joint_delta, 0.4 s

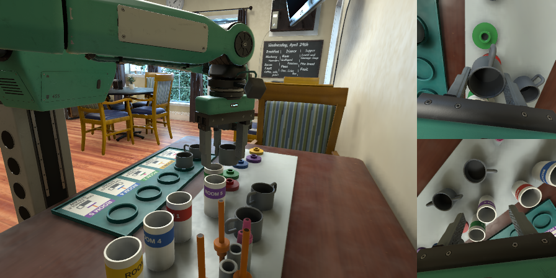R joints 88 27 -92 85 -92 87 -90, 655 -112 158, 0 1 -100, -54 -84 -1, 77. L joints 82 23 -92 89 82 -85 -29, 614 58 102, 0 0 -100, 100 -9 0, 56. Torso joints 603. Base. Camera 791 -539 326, -36 89 -28, 93 38 2

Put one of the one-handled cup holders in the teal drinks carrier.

R501500501500501502500500 L503508489564497502383492 T498 B500500500
